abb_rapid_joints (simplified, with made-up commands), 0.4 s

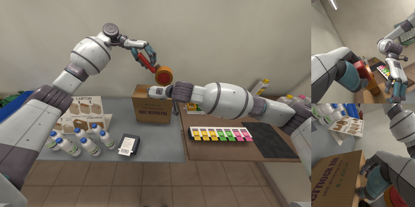R joints 76 47 -78 125 29 -48 2, 644 -8 1083, 69 -4 -72, 21 97 14, 40, tips 20 28 153, 33 88 154, 9 88 155. L joints 80 30 -48 73 124 -85 -53, 715 42 1258, -23 -46 -86, 8 87 -49, 17, tips 23 -43 153, 33 -80 155, 9 -81 155. Torso joints 550. Base. Head 0 46. Camera 129 1 1532, 70 0 -71, 0 -100 0
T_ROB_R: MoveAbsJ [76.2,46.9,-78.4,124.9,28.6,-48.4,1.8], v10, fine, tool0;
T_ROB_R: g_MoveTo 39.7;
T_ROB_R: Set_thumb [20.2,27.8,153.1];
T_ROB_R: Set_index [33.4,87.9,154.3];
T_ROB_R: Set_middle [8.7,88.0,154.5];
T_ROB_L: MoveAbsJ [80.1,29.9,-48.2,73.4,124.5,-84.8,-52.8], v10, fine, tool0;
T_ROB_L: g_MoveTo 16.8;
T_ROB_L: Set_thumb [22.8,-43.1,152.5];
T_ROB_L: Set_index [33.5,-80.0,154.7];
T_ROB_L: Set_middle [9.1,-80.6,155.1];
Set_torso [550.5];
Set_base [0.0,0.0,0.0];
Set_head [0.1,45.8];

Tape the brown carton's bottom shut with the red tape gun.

T_ROB_R: MoveAbsJ [75.9,46.9,-78.8,123.9,29.0,-47.5,1.6], v40, fine, tool0;
T_ROB_R: g_MoveTo 50.3;
T_ROB_R: Set_thumb [29.3,17.0,154.9];
T_ROB_R: Set_index [35.4,87.9,154.3];
T_ROB_R: Set_middle [9.5,87.1,154.3];
T_ROB_L: MoveAbsJ [81.2,33.0,-47.4,69.9,125.3,-90.4,-55.7], v200, fine, tool0;
T_ROB_L: g_MoveTo 2.0;
T_ROB_L: Set_thumb [27.4,-69.2,142.1];
T_ROB_L: Set_index [30.8,-61.4,148.3];
T_ROB_L: Set_middle [8.1,-65.9,149.9];
Set_torso [548.9];
Set_base [0.0,-0.1,0.0];
Set_head [0.2,45.9];
